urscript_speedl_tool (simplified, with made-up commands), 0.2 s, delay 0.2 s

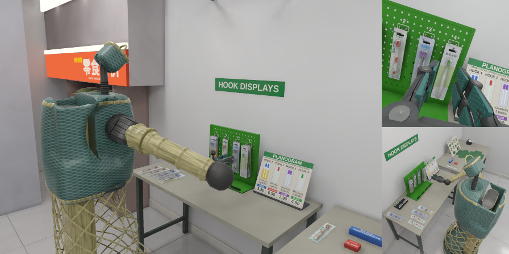R 250 568 1704, 73 -3 69, 69 0 -73, 36. Base. Camera 798, 0 21 98, 100 -2 0

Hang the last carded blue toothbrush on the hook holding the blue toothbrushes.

speedl(in_tool([-0.002, -0.006, 0.005, 0.00, 0.00, 0.00]), a=5)
rq_move(174)
set_base([0.000, 0.000, 0.49])
